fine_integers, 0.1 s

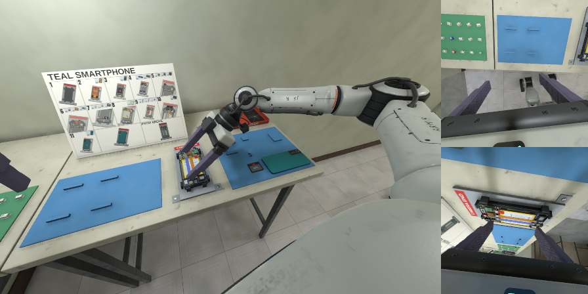R 477 -103 54, 12 70 -71, -98 18 0, 109. L 418 249 208, 0 0 -100, 0 -100 0, 128. Head -28 42. Camera 143 -40 407, 65 -35 -67, -48 -88 0
47673,-10290,5397,-15769,18901,6554,10949,41838,24881,20786,31414,26,12,12800,-4971,7334

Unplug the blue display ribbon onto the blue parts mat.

47630,-10265,4948,-15771,18904,6553,10949,41840,24867,20789,31414,23,12,12800,-4963,7335
